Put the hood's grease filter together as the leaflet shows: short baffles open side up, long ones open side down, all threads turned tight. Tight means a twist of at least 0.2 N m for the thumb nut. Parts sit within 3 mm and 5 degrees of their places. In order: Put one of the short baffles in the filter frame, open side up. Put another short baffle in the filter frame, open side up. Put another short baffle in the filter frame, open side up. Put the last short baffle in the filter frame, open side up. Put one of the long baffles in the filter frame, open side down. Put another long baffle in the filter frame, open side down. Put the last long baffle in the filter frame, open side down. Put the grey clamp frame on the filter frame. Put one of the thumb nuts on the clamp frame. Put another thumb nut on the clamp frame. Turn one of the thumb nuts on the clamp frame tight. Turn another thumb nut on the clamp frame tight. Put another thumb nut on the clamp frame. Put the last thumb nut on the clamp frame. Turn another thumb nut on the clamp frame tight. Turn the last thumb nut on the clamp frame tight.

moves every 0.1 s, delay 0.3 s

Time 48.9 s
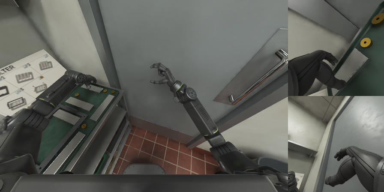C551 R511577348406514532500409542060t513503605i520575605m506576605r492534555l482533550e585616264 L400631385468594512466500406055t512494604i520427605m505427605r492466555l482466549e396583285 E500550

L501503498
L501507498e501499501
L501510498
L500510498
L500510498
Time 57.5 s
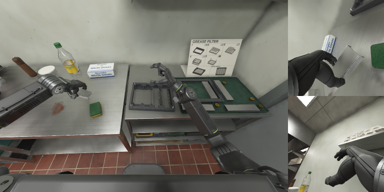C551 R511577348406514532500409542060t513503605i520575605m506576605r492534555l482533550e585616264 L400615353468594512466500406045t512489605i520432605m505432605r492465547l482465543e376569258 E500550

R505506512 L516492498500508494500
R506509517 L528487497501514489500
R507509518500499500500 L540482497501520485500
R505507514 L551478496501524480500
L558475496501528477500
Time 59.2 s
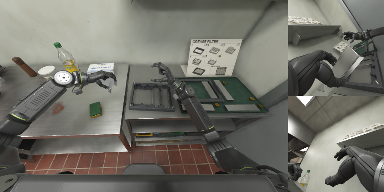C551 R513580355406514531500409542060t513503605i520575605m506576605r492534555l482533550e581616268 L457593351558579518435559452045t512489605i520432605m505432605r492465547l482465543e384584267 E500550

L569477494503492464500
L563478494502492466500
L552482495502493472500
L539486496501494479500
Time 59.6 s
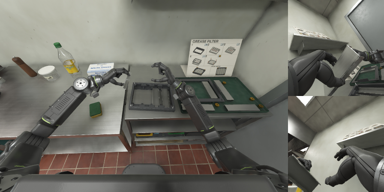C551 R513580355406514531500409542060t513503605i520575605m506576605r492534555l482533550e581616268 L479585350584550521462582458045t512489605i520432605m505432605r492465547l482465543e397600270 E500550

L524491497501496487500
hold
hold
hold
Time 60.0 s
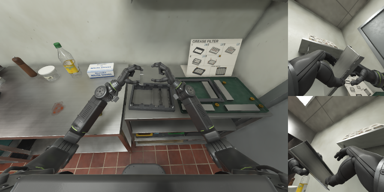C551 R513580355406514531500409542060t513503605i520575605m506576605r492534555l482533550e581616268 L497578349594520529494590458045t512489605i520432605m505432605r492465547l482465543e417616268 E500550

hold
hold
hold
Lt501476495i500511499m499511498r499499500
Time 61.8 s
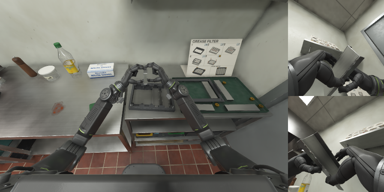C551 R504580355406515530499409541053t513506605i520572605m505572605r492534555l482533550e577617270 L500577348594515531500591458045t512489604i520432605m505432605r491464547l482465543e422619267 E500550

Rt500501500i500499500m500499500
Rt500510499i499496500m500496499r500500499l500500499
Rt501519498i499492499m500492498r500500497l500500498
Rt501524496i499489499m499489497l501500498
Rl501500498
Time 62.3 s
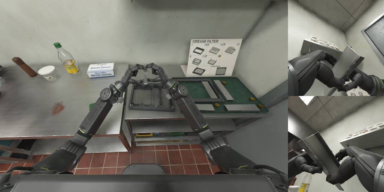C551 R504580355406515530499409541048t513508605i520569605m505569606r492534555l482533550e576617270 L500577348594515531500591458045t512489604i520432605m505432605r491464547l482465543e422618267 E500550

Rt501524495i499487498m499487497r500500498l501501498
Rr500500498 Lt501482497i499509499m500509498
Rr500500498l500500498 Lt500494500i500503500m500503500
Lt500501500i500499500m500499500
Rm500488497r500500498l500500498 Lt500501500i500498500
Lt500501500i500498500m500498500
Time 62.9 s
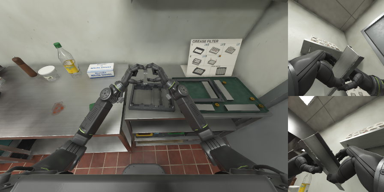C551 R504580355406515530499409541044t513510605i520568605m505568605r492534550l483533546e576617270 L500577348594515531500591458046t512490605i520432605m505432606r491464547l482465543e422618267 E500550

Lt500501500i500497500m500497500
Rt502524495r499501498l500501499 Lt501506500i500495500m500494500r500501501l500500501
Lt501507500i500495500r500501504l500501503
Lt501505500i500496500r500501503
Lt500501500r501502503l501502504
L499499498t500499500r500501504l501501503
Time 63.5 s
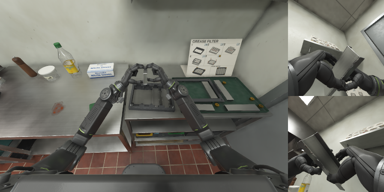C551 R504580355406515530499409541044t512510604i520567605m505568605r492534548l482534544e576617270 L500577348594515531500591458055t512495605i520427605m505427606r491465548l481465544e422618267 E500550

L494499498l501501503
L487500498e491497498
R504499499 L476501499501501502500r500500502e484495496
R508500500501500499500 L467503499502502506500l500500501
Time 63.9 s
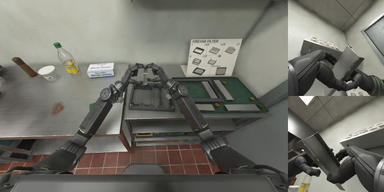C551 R504580355406515530499409541044t512510604i520567605m505568605r491535547l482534544e576617270 L500577348594515531500591458061t512498605i520424605m505425606r492466553l482467548e422618267 E500550

R510504502502498495500e512492505 L461508498505506514500
R509509504503495490500 L461513497508509523500
R502516507505491482500 L462517497511512530500
R495522511507487476500 L465520497512513534500
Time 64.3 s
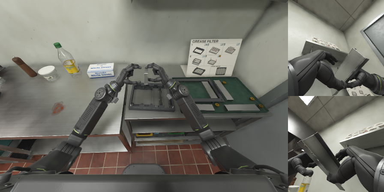C551 R505580355406515530498409541044t512510604i520567605m505568605r491535547l482534544e577617270 L492578348594517530496591459060t512497605i520424605m505425606r492466555l482467550e418617266 E500550

R489526512508486471500 L466521496511512536500
R487527513508486469500 L466522495510510537500e463459511
R486527512509488467500 L466522495509508538500e464457508
R485526511510490466500 L466523494508505539500
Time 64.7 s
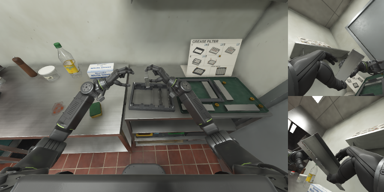C550 R506585357407528524482409536044t512510604i520567605m505568605r491535547l482534544e582612275 L482583347589539523469590470060t512497605i520424605m505425606r492466555l482467550e405609268 E500550

R484527511511491464500 L467524494507503540500
R484527511511493464500 L467525493506500540500
R484526511511494464500e493464530 L466526493505497541500
R485525510512496465500 L464528493505493541500
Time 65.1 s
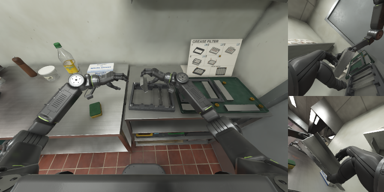C551 R501596361421560515444420521044t512510604i520567605m505568605r491535547l482534544e583602286 L470593346566572522429569484060t512497605i520424605m505425606r492466555l482467550e394596270 E500550

R485524509513499466500 L465528493505491540500
R484525508514501466500 L467526494504490537500
R484525508515502466500 L474521495503491530500
R484524508515503467500 L481515496503492523500
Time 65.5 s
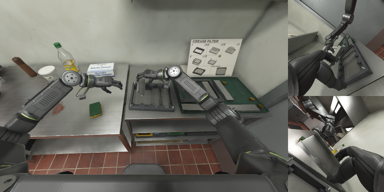C551 R497605365444581518419442509044t512510604i520567605m505568605r491535547l482534544e581591295 L460601345534590527409538485060t512497605i520424605m505425606r492466555l482467550e386585269 E500550

R486525508515503470500 L489509497502495514500
R487526506513503474500 L495504498
R491527504510502481500
R495525501506501487500
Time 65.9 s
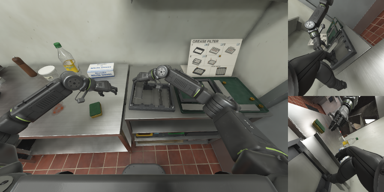C551 R492614369481592533402478504044t513510604i520567605m505568605r491535547l482534544e577583302 L449609343495594533403504476060t512497605i520424605m505425606r492466555l482467550e383579268 E500550

R498522500
R500517499
hold
R501505498501500500500
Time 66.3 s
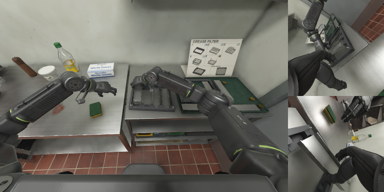C551 R490623371501590543400499505044t513510604i520567605m505568605r491535547l482534544e571580305 L447610343491594533403500474060t512497605i520424605m505425606r492466555l482467550e383579268 E500550

hold
hold
hold
hold
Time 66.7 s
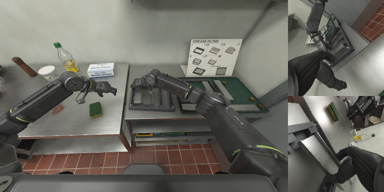C551 R490627371502590544400500505044t513510604i520567605m505568605r491535547l482534544e569582305 L447610343491594533403500475060t512497605i520424605m505425606r492466555l482467550e383579268 E500550

hold
hold
R502498499 L502499499
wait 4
R501500499497501500500
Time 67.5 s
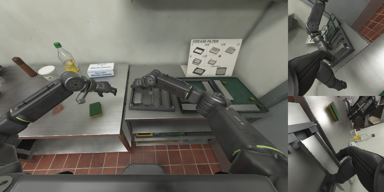C551 R490627371502590544400500505044t513510604i520567605m505568605r491535547l482534544e569582305 L448610343491594533403500475060t512497605i520424605m505425606r492466555l482467550e383579268 E500550

R501502499494501500500
R501504499494501500500
R501506499
R501508499
R501510498
R501510498499500500500e497502499
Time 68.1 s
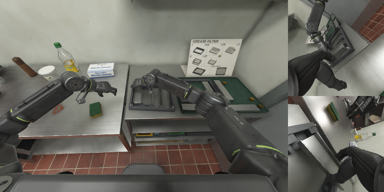C551 R490627371503591541400500506044t513510604i520567605m505568605r491535547l482534544e568582305 L448610343491594533403500475060t512497605i520424605m505425606r492466555l482467550e383579268 E500550

R501509497e497501500
R501507497499500500500
R500506497498500500500
R500507497497500501500
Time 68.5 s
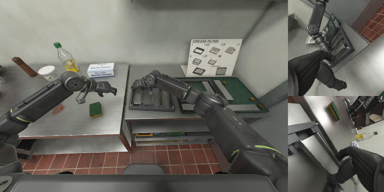C551 R490630371503592539400500506044t513510604i520567605m505568605r491535547l482534544e567583305 L448610343491594533403500475060t512497605i520424605m505425606r492466555l482467550e383579268 E500550

R501509498496500501500
R503510500495500505500
R504510500495500510500
R505509500495500514500
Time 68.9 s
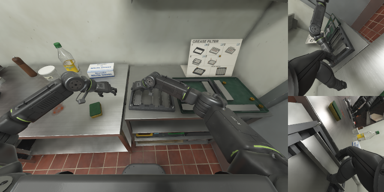C551 R490633370503593537400501506044t513510604i520567605m505568605r491535547l482534544e566583305 L448610343491594533403500475060t512497605i520424605m505425606r492466555l482467550e383579268 E500550

R506508500496500516500t502518497i499491499m500491498r500501500l500501499
R505505500498500512500t501506500i500497500m500497500l500500499
R504502500t500499500i500501500m500501500r500499500l500500501
R503500499500500503500t500499500i500501500m500501500r500499500l500499501
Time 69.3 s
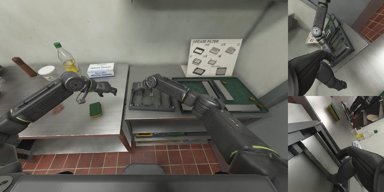C551 R491637370495595531400493506044t513510604i520567605m505568605r491535547l482534544e566587303 L448610343491594533403500475060t512497605i520424605m505425606r492466555l482467550e383579268 E500550

Rt500498500i500502500m500502500
Rt500498500i500502500m500502500
Rt500496500i500503500m500503500
Rt500497500
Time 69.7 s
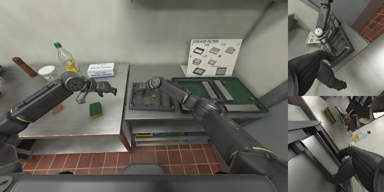C551 R491638371485594530402483506048t513509605i520570605m505570605r491534548l482534544e567590301 L448610343491594533403500475060t512497605i520424605m505425606r492466555l482467550e383579268 E500550

Ri500502500m500501500
Ri499500500r500500501l501500501
R502499499i500499500m500499500r500499502l501499503
R504498499t500501500r500500505
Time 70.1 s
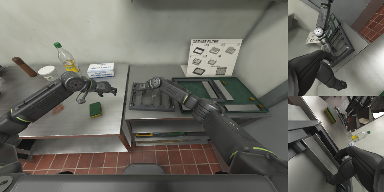C551 R491638370485594530402482506054t513505605i520573605m505573605r491534548l481534544e567590301 L448610343491594533403500475060t512497605i520424605m505425606r492466555l482467550e383579268 E500550

Rr500500504
R504498498r500500503l500500501
Rr500500502l500500501
Ri500498500r500500502l500500501
R502499499l500500501
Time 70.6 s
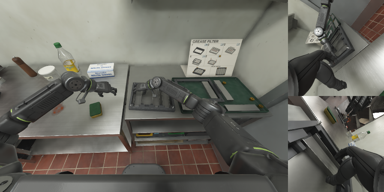C551 R492638371485594530402482506054t513506605i520574605m505572605r492534552l482533547e568590301 L448610343491594533403500475060t512497605i520424605m505425606r492466555l482467550e383579268 E500550

R502495499i500497500l500500501
R502489499
R501478498i500496500l501500501
R501468496i500499500
R501461489i500501500r500500501
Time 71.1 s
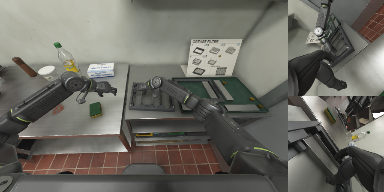C551 R492637370485594530402482506054t513506605i520574605m505572605r492534554l482533548e568590301 L448610343491594533403500475060t512497605i520424605m505425606r492466555l482467550e383579268 E500550

R501460479l500500501e523484501
R501460466e530484498
R501463456
R501470457
